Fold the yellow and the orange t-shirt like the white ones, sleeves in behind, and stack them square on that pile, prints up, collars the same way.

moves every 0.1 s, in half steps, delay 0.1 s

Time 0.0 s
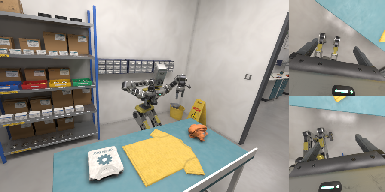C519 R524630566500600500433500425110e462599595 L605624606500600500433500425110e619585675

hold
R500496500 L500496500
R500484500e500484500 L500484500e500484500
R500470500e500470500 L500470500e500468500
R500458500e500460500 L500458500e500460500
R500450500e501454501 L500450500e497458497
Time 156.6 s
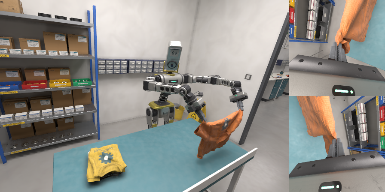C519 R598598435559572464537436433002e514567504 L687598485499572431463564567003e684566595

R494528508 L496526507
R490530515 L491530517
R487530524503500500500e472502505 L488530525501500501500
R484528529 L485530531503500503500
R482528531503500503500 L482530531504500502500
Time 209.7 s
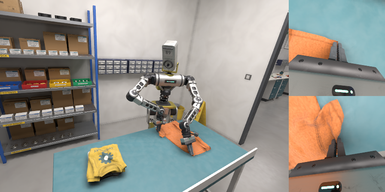C519 R548684531500600500412500452004e482598529 L604683461527582449412500452003e628608541

hold
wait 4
R504484504500500503500 L504496502498500504500
R511464509498500504500e513480488 L506488503497500508500
R520454509498500504500 L507482502494500511500
R521454510498500504500 L506482503494500511500e541486499
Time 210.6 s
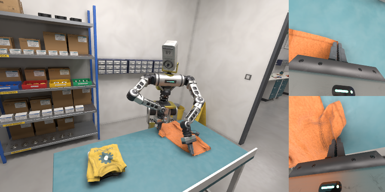C519 R549679532498600499413498452004e484596528 L605681461524582448412495452003e631608542

R524458513498500504500 L507482504495500513500
R528460515498500504500 L508482503495500513500
R531464518498500504500 L510486504494500511500
R534468518497500503500 L508488506496500510500
R535474519497500503500 L511488506496500510500
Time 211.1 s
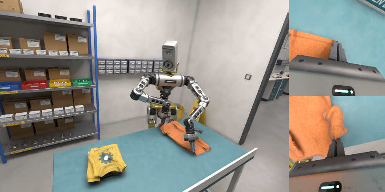C519 R557668536494600497413494452004e491593524 L607677462515581444414483453003e643605543

R536478521498500504500 L513488505494500511500
R538484522497500506500 L513492507494500511500
R539488521497500506500 L513496507495500513500
R541494522498500504500e558502494 L511498506495500513500
R541500522498500504500e554502496 L511500506494500511500
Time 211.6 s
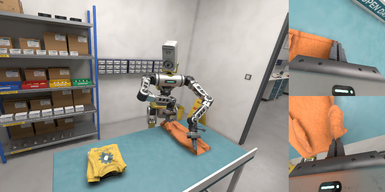C519 R567663542490599495413489452004e505593521 L610675464506580440416472454003e652605546

R539506521e557508501 L511502506494502511500
R536512521497500503500 L513502507494502511500
R535516519497500503500 L511504506494500511500
R534522518498500504500 L508508506496500510500
R531526518498500504500 L510510504496500510500
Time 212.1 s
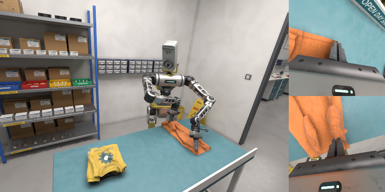C519 R577666548487599493413485452004e520595521 L613675466498577436419461456003e659606550

R529530516497500503500 L510512504494500511500
R525534515497500503500 L508514506494500511500
R522538512498500504500 L504514504494500511500
R518540510498500504500 L506516503494500511500
R514538509497498503500 L506516500496500510500
